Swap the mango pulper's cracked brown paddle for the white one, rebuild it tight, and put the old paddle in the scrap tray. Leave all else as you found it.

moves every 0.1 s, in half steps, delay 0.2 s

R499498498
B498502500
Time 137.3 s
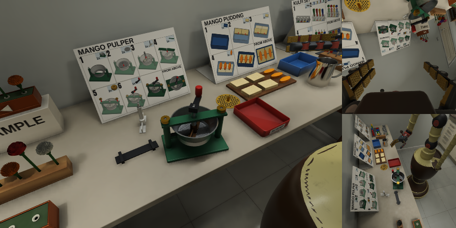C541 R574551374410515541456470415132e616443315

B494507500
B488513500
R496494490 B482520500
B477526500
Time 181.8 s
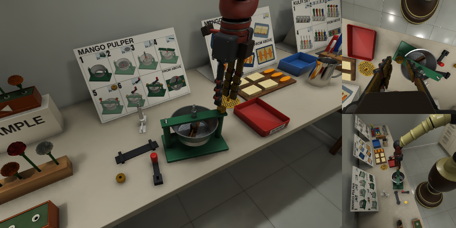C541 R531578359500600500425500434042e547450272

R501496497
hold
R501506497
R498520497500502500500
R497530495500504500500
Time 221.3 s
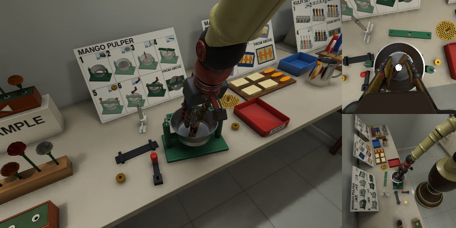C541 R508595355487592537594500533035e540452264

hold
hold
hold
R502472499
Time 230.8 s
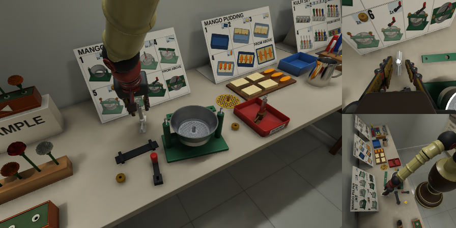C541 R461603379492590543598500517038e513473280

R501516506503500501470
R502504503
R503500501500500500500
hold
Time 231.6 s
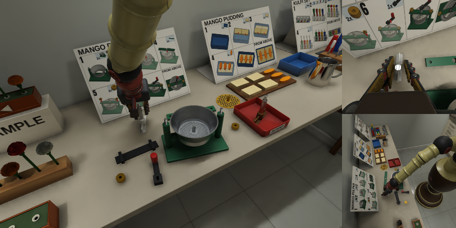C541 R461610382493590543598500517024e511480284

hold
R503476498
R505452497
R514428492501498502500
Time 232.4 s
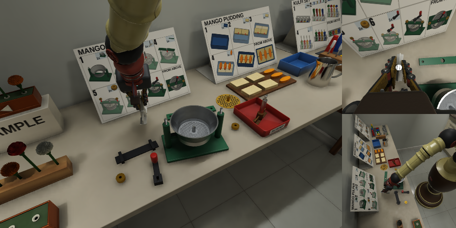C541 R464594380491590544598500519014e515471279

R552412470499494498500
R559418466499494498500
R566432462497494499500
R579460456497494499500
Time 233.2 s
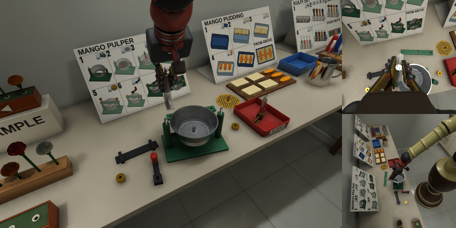C541 R491570365487590542596501529014e536447259

R567532461499496498500
R544532475
R523528488
R509516495500500500500
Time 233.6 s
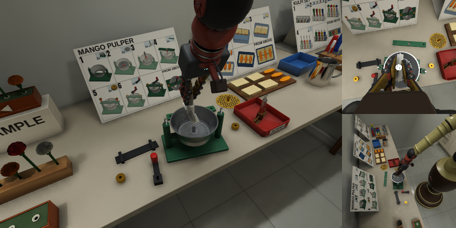C541 R507576356485590541594500533014e543444253

hold
hold
hold
R502498499
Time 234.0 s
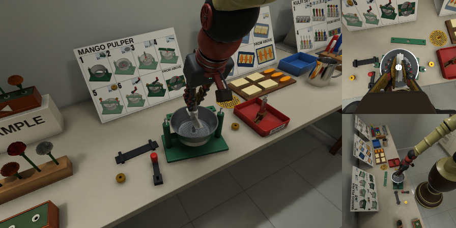C541 R508580355485590541594500533014e544445254

R503502501
R503506501
R503506498
R502506496500498500500
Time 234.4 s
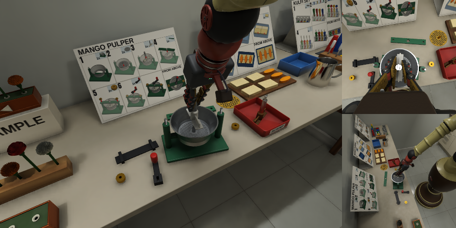C541 R508580355485590541594500533014e543446254

R502508496
R503508498
R503506498
R502506499501500502500
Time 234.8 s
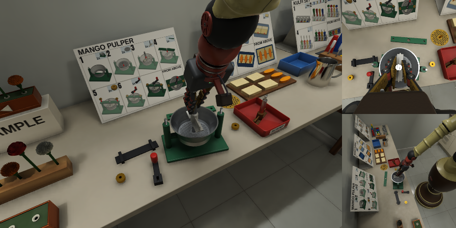C541 R508583355485590541594500534014e543447255

R502506499
R503506498
R503506498
R502508499
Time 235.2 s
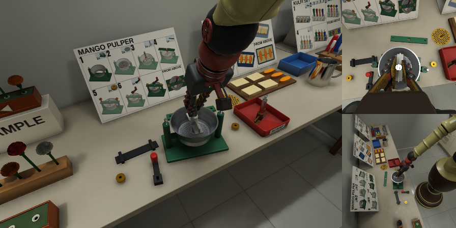C541 R508585355485590541594501534014e543448257

R502506499
R502506499
R503508498
R503508498
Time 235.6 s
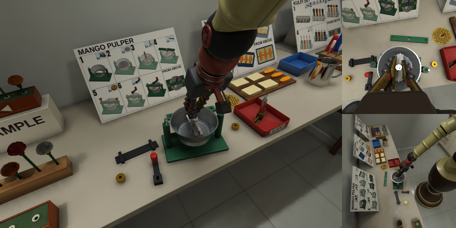C541 R508587355485590541594501534014e542448258

R503508498
R503506498
R502508496
R502506499
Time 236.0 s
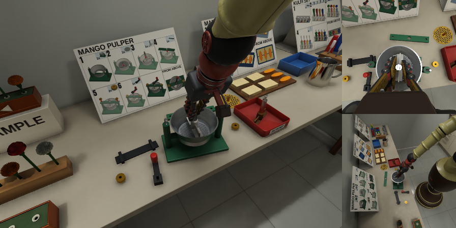C541 R508590355485590541594501534014e542450259

R502506499
R502506499
R503508498
R503508498
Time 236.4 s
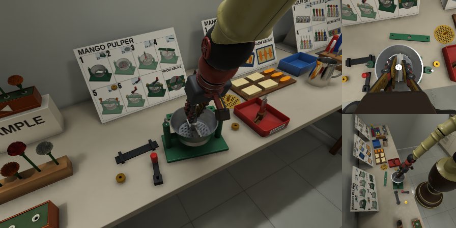C541 R508592355485590541594501534014e542451261

R503508498
R502506499
R502502499
hold
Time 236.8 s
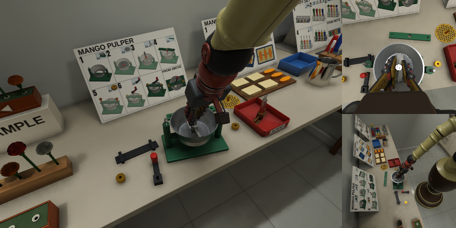C541 R509595355485590541594501534014e541452262

hold
R503498498498500501524
R503494498
R503494498
hold
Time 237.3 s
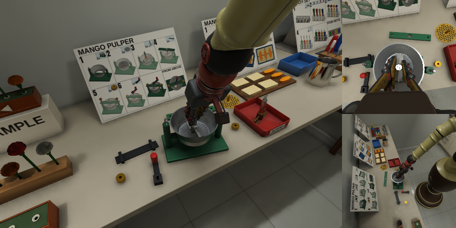C541 R508595355484590541594501534014e541452262

hold
hold
hold
hold
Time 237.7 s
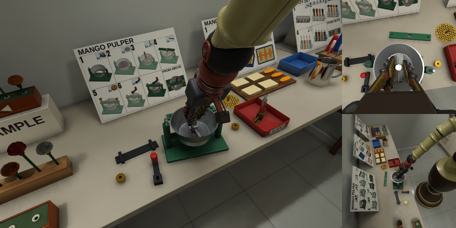C541 R509594355484590540594501534025e541452262

hold
R505476490
R510454478
R513434468
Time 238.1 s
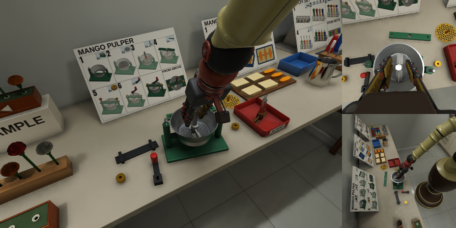C541 R509594355484590540594501534038e541452262

R515426467502498499510
R513424483500494496500
R511432503496486493500
R505452546493470485500
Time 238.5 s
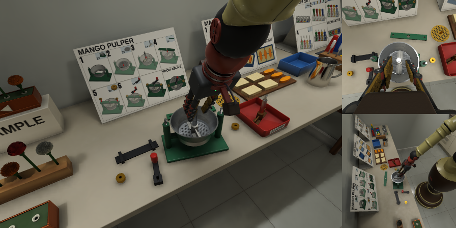C541 R511582349484590541594501534038e545445251

R500472587492454476500
R498486607489442471500
R498494607488438472500
R497508598489432474500
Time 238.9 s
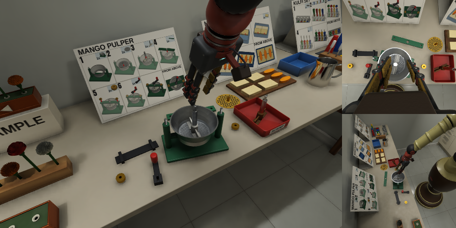C541 R511571358486593535584493554049e545444254

R500528587488430477500
R501556570487434480500
R500582554488438484500
R498598539490444487500
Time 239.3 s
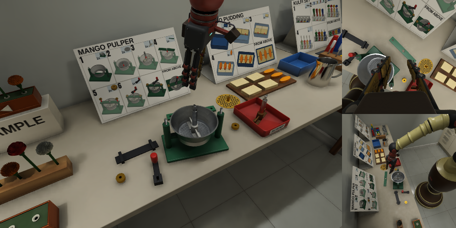C541 R510574380492598518545487588048e541456278

R499600529492450491500
R499594522493458493500
R501586516494464494500
R501568509495472496500
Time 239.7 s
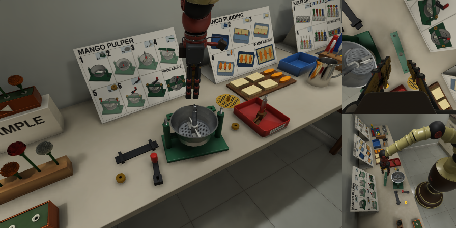C541 R510595390497600505503495600048e536475296

R500546504498480497500
R499518503
R502502499500498500500
Re494504513
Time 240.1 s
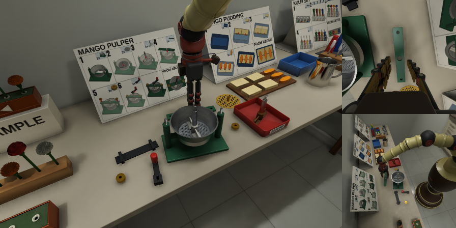C541 R510610394500600500480500598048e534487305

hold
hold
R497514499
R496526500
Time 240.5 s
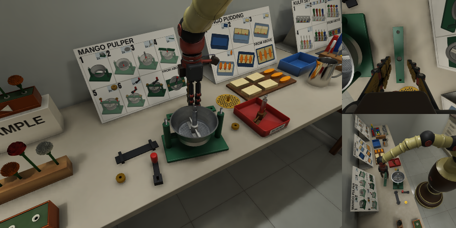C541 R510611394500600500479500598048e534488306

R497532499
R500526500
R502520496
R502512496503500501476
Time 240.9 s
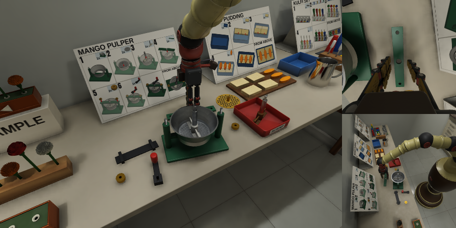C541 R509616394500600500479500598048e533491307

R501504497
R501500497
hold
hold
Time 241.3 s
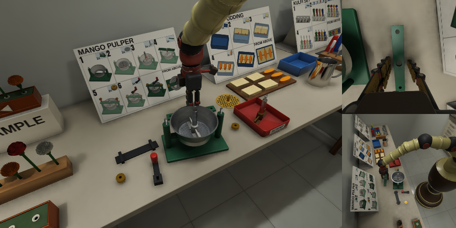C541 R509620394500600500479500598048e533493308

R502498499
hold
hold
R501496497
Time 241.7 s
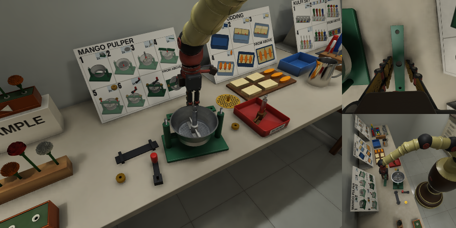C541 R509620394500600501479499598034e533493308

hold
hold
R501496497500500500490
hold
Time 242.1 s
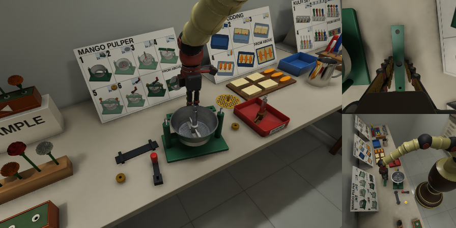C541 R509620394500600501479499598031e533493308

R498496497
hold
hold
hold
hold
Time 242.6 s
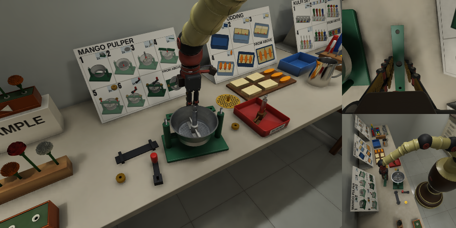C541 R509620394500600500479500598031e533493308

hold
R502474499
R502448496
R502422487
R501410476
R499398468
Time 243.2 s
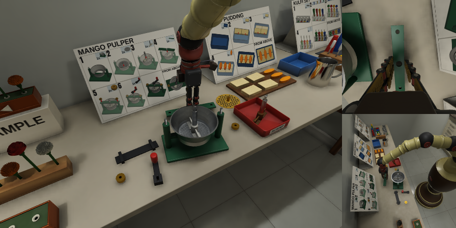C541 R509613393500600501479499598031e533490306

R500396465
R498396463
R498398459
R498402452
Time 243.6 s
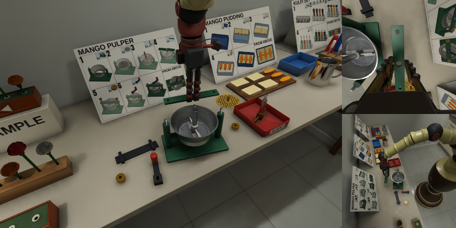C541 R509593387500600501480499598031e535475297

R498410440
R498438421
R495470404
R496492399
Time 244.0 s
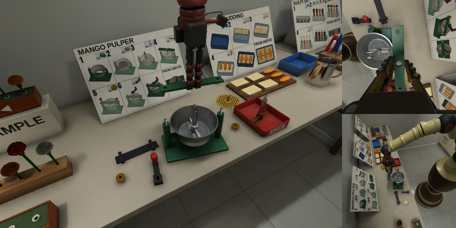C541 R508573376500600502480498598031e537460285

R496500411
R498514440
R500524469
R503518489498500501500
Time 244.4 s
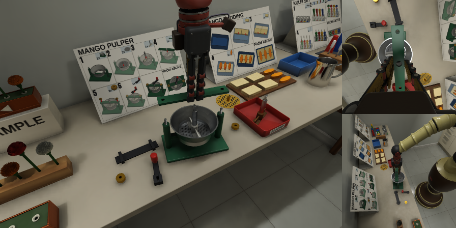C541 R508572356500600501480499598031e538450270

hold
hold
hold
hold
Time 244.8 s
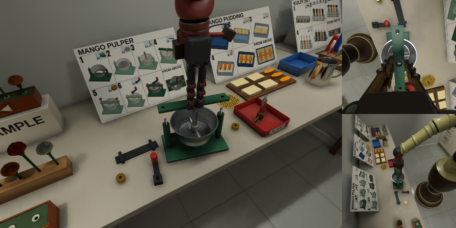C541 R507576354500600501480499598031e538450269

hold
R503498501
R503498501
hold
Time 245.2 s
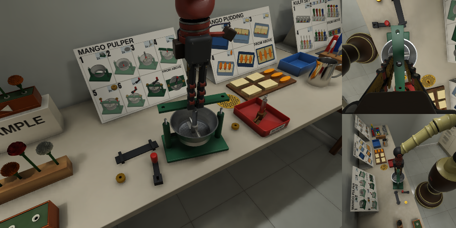C541 R508576353500600501480499598031e538450269

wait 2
R504500500
R507504500
R509506499
R506506499
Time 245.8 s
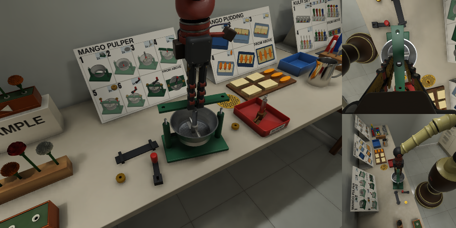C541 R508576354500600501479499598031e538450269

R505508497
R503508498
R503508498
R502506499
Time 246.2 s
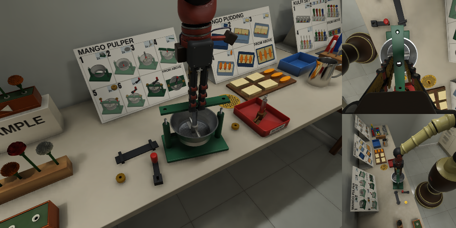C541 R509578354500600501479499598031e538451270

R502506499
R502506499
R503508498
R502508496
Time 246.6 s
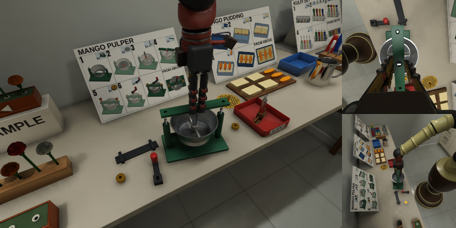C541 R509581354500600501480499598031e538452271

R501508497
R499506498
R500506500
R500506500
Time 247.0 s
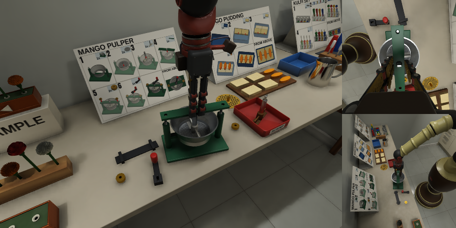C541 R509583354500600501480499598031e537453272

R499508498
R501508497
R502506499
R502506499
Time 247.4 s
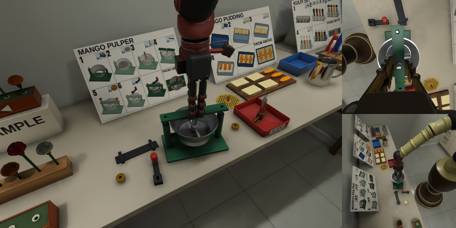C541 R508586354500600501480499598031e537454273

R503508498
R503508498
R502506499
R502506499
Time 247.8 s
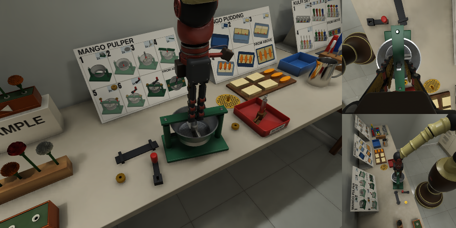C541 R508588354500600501480499598031e536455274

R502508499
R502506499
R501504497
hold
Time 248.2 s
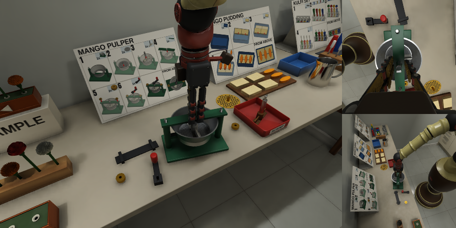C541 R508591354500600501479499598031e536456275

hold
R502500499500500500517
R502496499
hold
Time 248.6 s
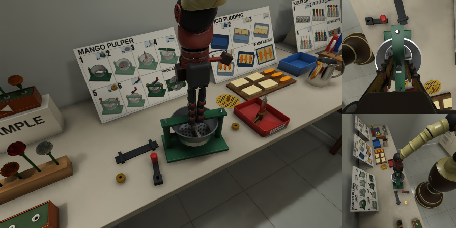C541 R508591354500600501479499598031e536456276

hold
hold
hold
hold
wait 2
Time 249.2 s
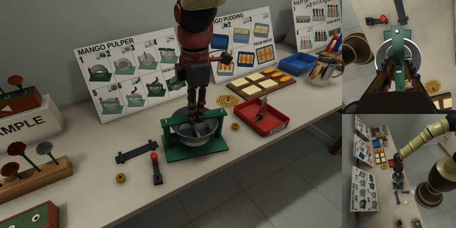C541 R508591354500600501479499598031e536456275

hold
hold
hold
R503476498
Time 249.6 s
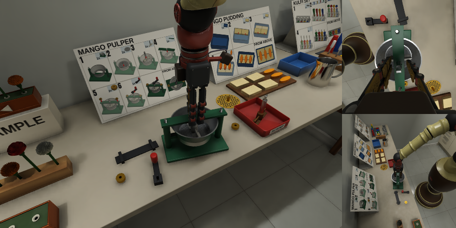C541 R508590354500600501479499598048e536456275

R503452498
R502430499
R508424497498500501493
R535442511
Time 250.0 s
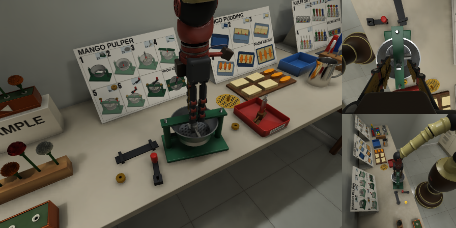C541 R508586354500600501479499598048e537454273

R569468523500498500500
R591488533499496498500
R599496538499496498500
R598508536500496500500
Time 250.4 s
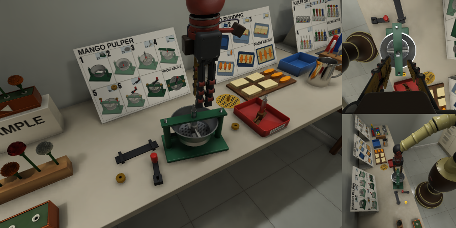C541 R515574356499600501479499598046e541450270

R593520532502494499500
R576546524
R558574518501496497500
R542592514501496497500
